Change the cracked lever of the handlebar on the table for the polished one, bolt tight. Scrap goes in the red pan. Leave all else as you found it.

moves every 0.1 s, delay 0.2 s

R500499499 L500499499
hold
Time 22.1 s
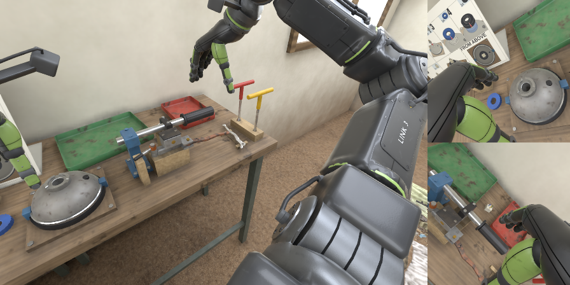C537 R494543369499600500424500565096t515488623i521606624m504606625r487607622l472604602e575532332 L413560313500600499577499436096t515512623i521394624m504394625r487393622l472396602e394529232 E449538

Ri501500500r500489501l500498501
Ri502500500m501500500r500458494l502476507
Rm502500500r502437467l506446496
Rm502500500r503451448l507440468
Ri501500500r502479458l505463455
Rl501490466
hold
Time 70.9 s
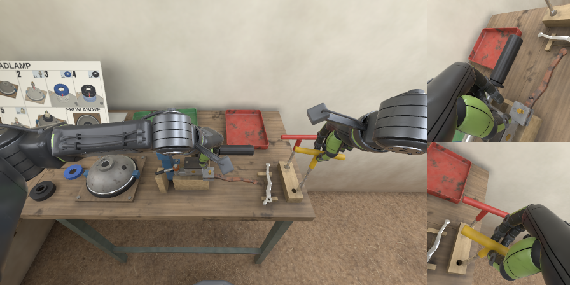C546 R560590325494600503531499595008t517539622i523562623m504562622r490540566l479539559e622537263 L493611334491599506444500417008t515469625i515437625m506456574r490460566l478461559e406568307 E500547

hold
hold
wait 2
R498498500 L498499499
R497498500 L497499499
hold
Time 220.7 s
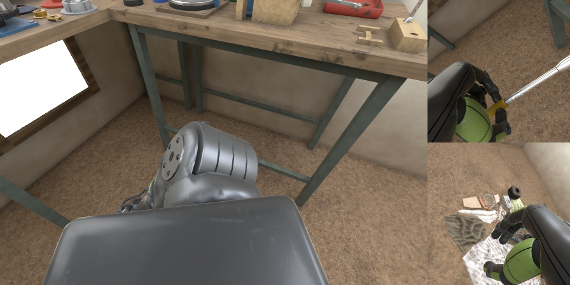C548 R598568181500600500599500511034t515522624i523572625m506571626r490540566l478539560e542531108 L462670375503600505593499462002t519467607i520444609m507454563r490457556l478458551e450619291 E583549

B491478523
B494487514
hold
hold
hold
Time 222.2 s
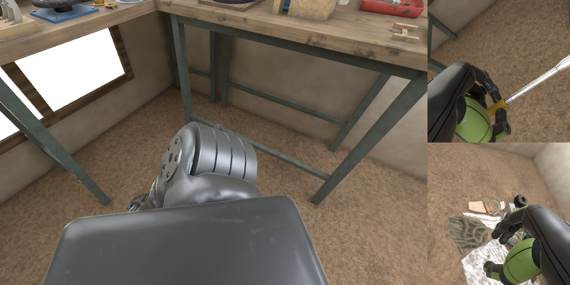C548 R597568181500600500599500511034t515522624i523572625m506571626r490540566l478539560e540531110 L482673375509600500582492443002t519467607i520444609m507454563r490457556l478458551e456621298 E583549

L574496492499524494500e511501521
L576492490501524493500e519505516
L574488487502524493500e520506515
L572485484502525494500e521505515
L571481483504525494500e523504515
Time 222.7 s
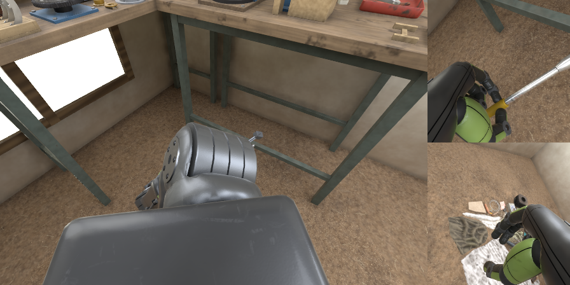C548 R597568181500600500599500511034t515522624i523572625m506571626r490540566l478539560e540531110 L522672370520598493549484414002t519467607i520444609m507454563r490457556l478458551e463622309 E583549

L570478481505524493500e524503515
L569475477505524493500e525503515
L566472474506524494500e526502515
L564469472508525494500
L561466470509525493500
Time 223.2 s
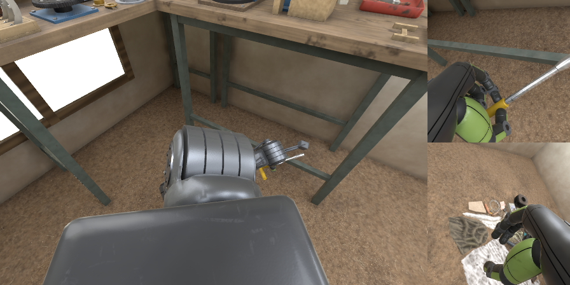C548 R597568181500600500599500511034t515522624i523572625m506571626r490540566l478539560e540531110 L559661359527596490504489401002t519467607i520444609m507454563r490457556l478458551e477624317 E583549

L559463467510525493500
L555461464511525493500
L551459462512525493500e530495513
L548457459513524493500e531494513
L544456457514524493500
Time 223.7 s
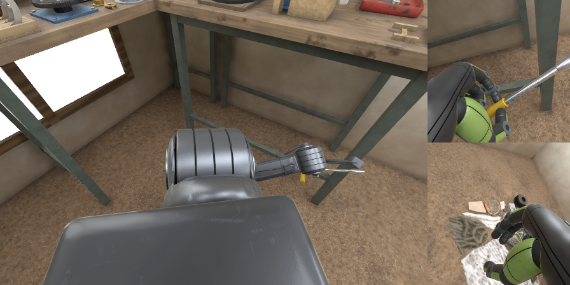C548 R597568181500600500599500511034t515522624i523572625m506571626r490540566l478539560e539531110 L591642341534594494459509409002t519467607i520444609m507454563r490457556l478458551e493623323 E583549

L541454454516525492500
L536453452517524491500
L531453450518524491500
L525454448519524491500
L520454447520523491500
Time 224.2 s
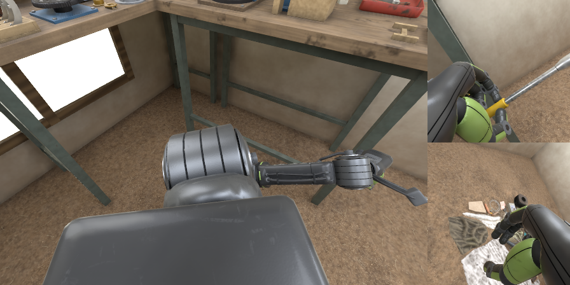C548 R597568181500600500599500511034t515522624i523572625m506571626r490540566l478539560e539531110 L613618317547588503428540443002t519467607i520444609m507454563r490457556l478458551e511619326 E583549

L515456447521522490500e529487504
L510459447522522490500
L505462447522521490500
L501464448522520489500
L496467449523520488500
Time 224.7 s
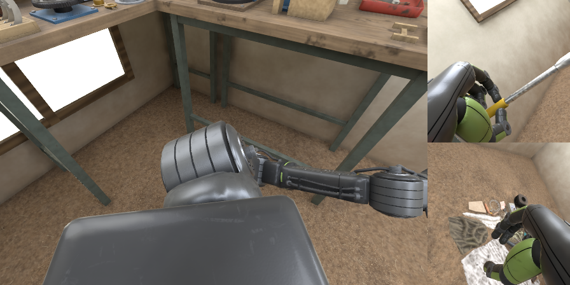C548 R597568181500600500599500511034t515522624i523572625m506571626r490540566l478539560e539531110 L622594288565575513424565497002t519467607i520444608m507454563r490457556l478458551e527613327 E583549

L492472451524519489500
L489476453524518488500e520484502
L486479454524517488500e518484503
L483483457524517488500e516484503
L481487459524517488500e515485503
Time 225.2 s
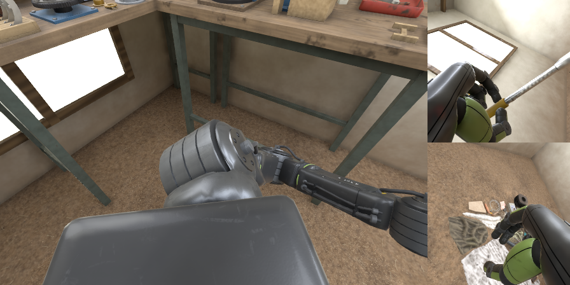C548 R597568181500600500599500511034t515522624i523572625m506571626r490540566l478539560e539531110 L619578262584552516448569551002t519467607i520444608m507454563r490457556l478458551e538605327 E583549

L478492461525516487500t500494497i501509494e513485504
L476495464525515487500e512484504
L475499468525515487500e511483506
L475503471524515487500e510483507
L476506476522514487500e508483508
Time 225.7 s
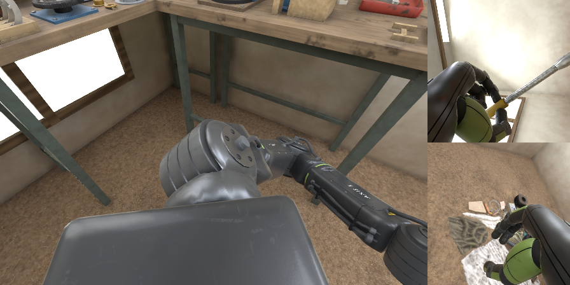C548 R597569181500600500599500511034t515522624i523572625m506571626r490540566l478539560e539531110 L608572240597524507483544588002t519467607i519444608m507454563r490457556l478458551e545597328 E583549

L478507481520512489500e506484508
L481508487517510491500e504486507
L485507491514508493500
L490505495510506495500
L494503497506504497500
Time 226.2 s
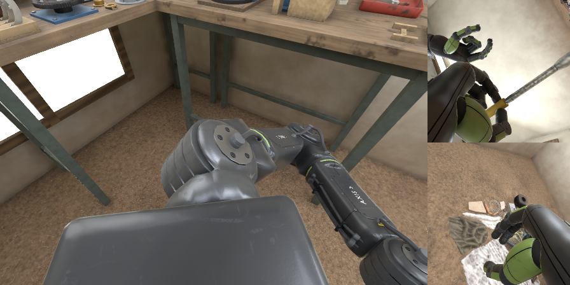C548 R597569181500600500599500511034t515522624i523572625m506571626r490540566l478539560e539531110 L596575229599503489510508599002t519467607i519444608m507454563r490457556l478458551e548590332 E583549

L497501498
hold
hold
hold
L499499501
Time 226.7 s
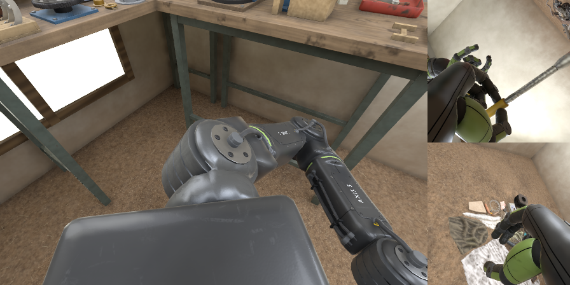C548 R597569181500600500599500511034t515522624i523572625m506571626r490540566l478539560e539531110 L594577227599500485515500599002t519467607i519444608m507454563r490457556l478458551e549588332 E583549

E498500
E486500
E462499
E431499
E399498
E373497
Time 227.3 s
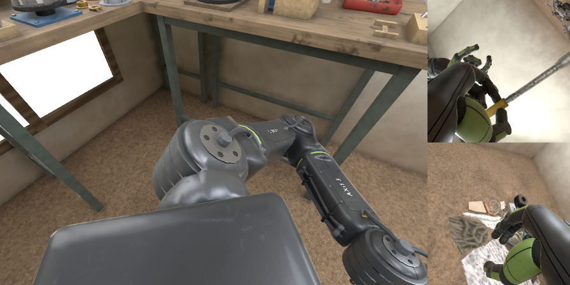C548 R603569194500600500597500524034t515522624i523572625m506571626r490540566l478539560e555531117 L594577240600500498502500600002t519467607i519444608m507454563r490457556l478458551e535589338 E576549

Lt499494497i501508495 E353497
E343497
E342497
E351497
E369497
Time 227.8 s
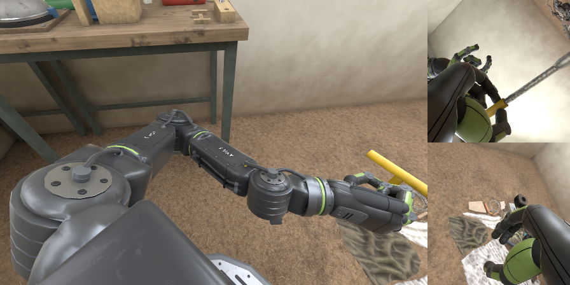C547 R599569279500600500554500584034t515522624i523572625m506571626r490540566l478539560e618531189 L561577306574500567433500574002t518467607i519444608m507454563r490457556l478458551e451589337 E532548

E395498
E427499
hold
hold
hold
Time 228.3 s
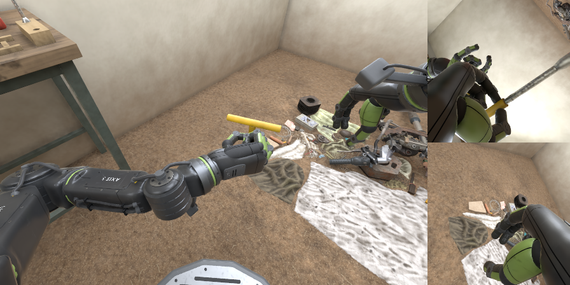C546 R560569326500600500503500600034t515522624i523572625m506571626r490540566l478539560e622531259 L514577329529500596404500529002t518467607i519444608m507454563r490457556l478458551e403589299 E501547

hold
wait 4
R499497500 L499497500
R499493500e500494500 L499493500e500494500
R499489500e500490500 L499489500e500489500
R499486500e500486500 L500486500e500486500
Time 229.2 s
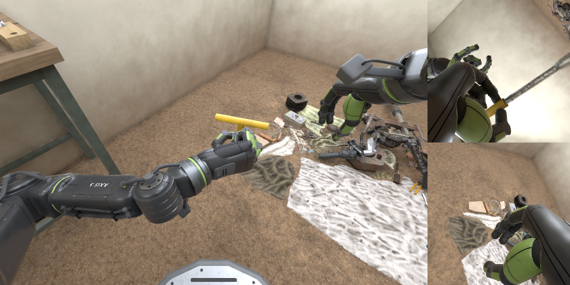C546 R558569327500600500501500600034t515522624i523572625m506571626r490540566l478539560e622531261 L512577329527500596404500527002t518467607i519444608m507454563r490457556l478458551e402588297 E500547

R499485500e500484500 L500485500e500484500
R500481500e500481500 L499481500e500481500
R500477500e500480500 L499477500e500479500
R499474499e500478500 L499474500e501476502
R499473499e499477500 L500473500e501475503
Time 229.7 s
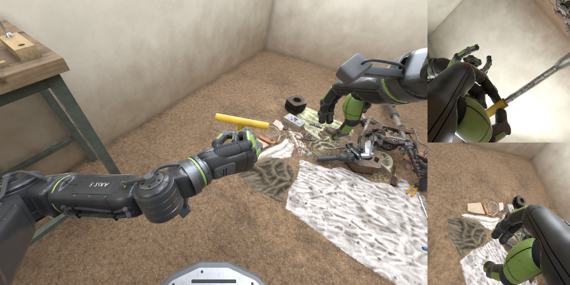C546 R558569327500600500501500600034t515522624i523572625m506571626r490540566l478539560e622530261 L512577330527500596404500527002t518467607i519444608m507454563r490457556l478458551e402587297 E500547

R499474500e500478500 L499475500t499494497i502508496e501476502
R499478500e500479500 L499477500e500479500
R499480500e500480500 L499479500e500480499
R499479500e500479500 L499479499e500479500
R499478500e500479500 L499478499e500479500
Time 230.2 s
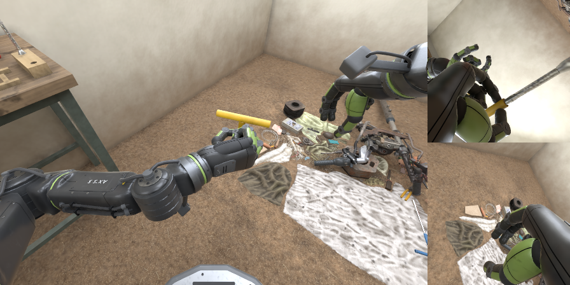C546 R558567327500600500501500600034t515522624i523572625m506571626r490540566l478539560e621530261 L512575330527500596404500527002t517467607i520444608m507454563r490457556l478458551e402586298 E500547

R499479500e500480500 L499479500e500480500
R499480500e500481500 L499480500e500481500
R499480500e500481500 L499481500e500481500
R499480499e500481500 L499480500e500481500
R499480499e500481500 L500479500e500480500
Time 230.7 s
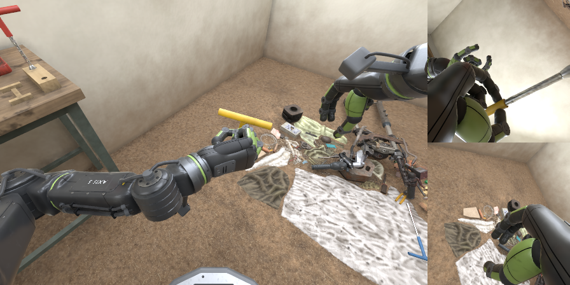C546 R558567327500600500501500600034t515522624i523572625m506571626r490540566l478539560e621531261 L512575329527500596404500527002t517467607i520444608m507454563r490457556l478458551e402587298 E500547

R500480500e500480500 L500479500e500480500
R500478500e500479500 L499478499e500479500
R499477500e500479500 L499478499e500479500
R499478499e500479500 L499479500e500479500
R499479499e500479500 L499479500e500479500
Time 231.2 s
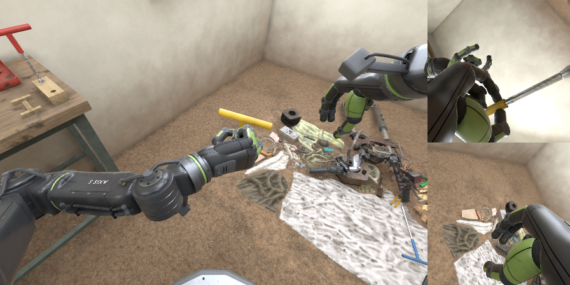C546 R558567327500600500501500600034t515522624i523572625m506571626r490540566l478539560e621530261 L512575329527500596404500527002t517467607i520444608m507454563r490457556l478458551e402586298 E500547

R499478499e500479500 L499477500e500479500
R499478500e500479500 L499477499e500479500
R499479500e500479500 L499479499e500479500
R499478500e500479500 L499478499e500479500
R499478499e500479500 L499478500e500479500
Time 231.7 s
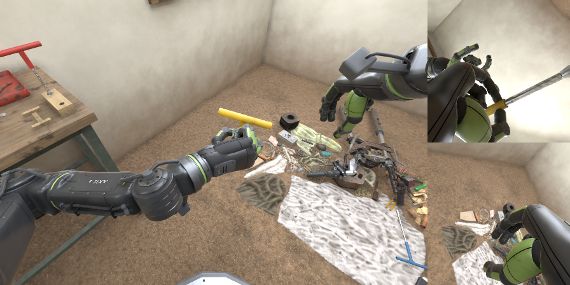C546 R558567327500600500501500600034t515522624i523572625m506571626r490540566l478539560e621530261 L512575329527500596404500527002t517467607i520444608m507454563r490457556l478458551e402587298 E500547

R499477499e500479500 L499478499e500479500
R499479499e500480500 L499479499e500480500
R499478499e500480500 L499478499e500479500
R499478499e500479500 L499478500e500479500
R499478500e500479500 L499478500e500479500
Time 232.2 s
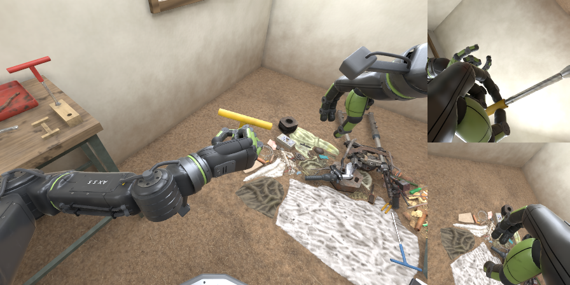C546 R558567327500600500501500600034t515522624i523572625m506571626r490540566l478539560e621530261 L512575329527500596404500527002t517467607i520444608m507454563r490457556l478458551e402586298 E500547

R499479500e500479500 L499479499t501494497e500479500
R499478499e500479500 L499478499e500478500
R499477499e500479500 L499477499e500479500
R499478499e500479500 L499478499e500479500
R499478499e500479500 L499478499e500479500
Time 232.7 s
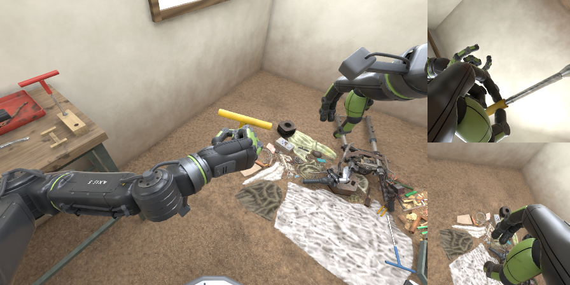C546 R558567327500600500501500600034t515522624i523572625m506571626r490540566l478539560e621530261 L512575329527500596404500527002t518467607i520444608m507454563r490457556l478458551e402586298 E500547

R499478499e500479500 L499478499e500479500
R499478499e500479500 L499478499e500479500
R499479499e500479500 L499479499e500480500
R498481499e500481500 L499481499e500481499
R498485498e501482500 L499484499e500484497
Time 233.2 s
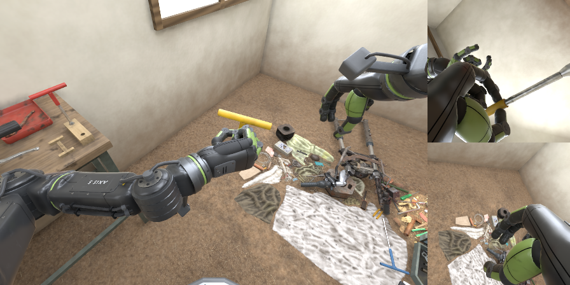C546 R558567327500600500501500600034t515522624i523572625m506571626r490540566l478539560e621530261 L512575329527500596404500527002t518467607i520444608m507454563r490457556l478458551e402587298 E500547

R499488498e501486500 L499488499e500487498
R499491499e500492500 L499492499e500492499
R499495499e500497500 L499495498
Lt501493496
hold
